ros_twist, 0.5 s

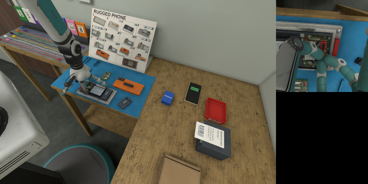R 403 181 17, 0 0 -100, 47 88 0, 5, tips 0 -10 133, 112 -36 130, 7 9 134, -7 8 133, -113 -36 129. Base. Camera 235 -355 604, 47 40 -79, 69 -72 4

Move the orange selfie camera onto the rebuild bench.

twist: {linear: {x: 0.000, y: 0.000, z: 0.017}, angular: {x: 0.00, y: 0.00, z: 0.00}}
gripper: {position: 0.000}
thumb: {thumb_x: 0.000, thumb_y: 0.003, thumb_z: -0.004}
index: {index_x: -0.013, index_y: 0.003, index_z: 0.013}
middle: {middle_x: 0.000, middle_y: 0.000, middle_z: -0.003}
ring: {ring_x: 0.000, ring_y: -0.001, ring_z: -0.003}
little: {little_x: 0.011, little_y: 0.004, little_z: 0.010}
cmd_vel: {linear: {x: 0.000, y: 0.000}, angular: {z: 0.000}}
